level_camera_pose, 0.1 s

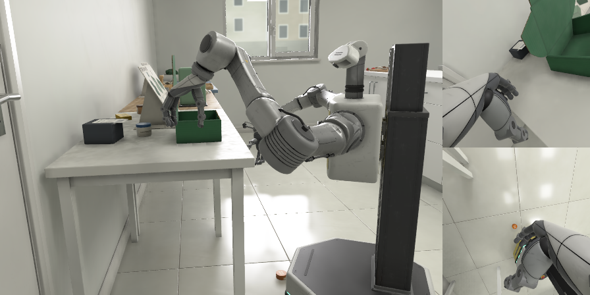R 148 512 1866, -46 44 -77, 52 84 17, 77, tips 11 4 134, 25 97 135, 7 98 135, -11 98 131. L -106 185 1074, 0 100 0, 93 0 -37, 75, tips 11 -5 134, 25 -96 135, 6 -97 135, -11 -97 131. Base. Camera 1096, -1 24 97, 100 3 0
R537628717454544423552584517077t500500500i500500500m500500500r500500500 L473546519500600500593500463075t500500500i500500500m500500500r500500500 B500500500

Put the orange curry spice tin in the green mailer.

R537641714440542432563578493077t500501500m500499500 L473546518500600500593500463075
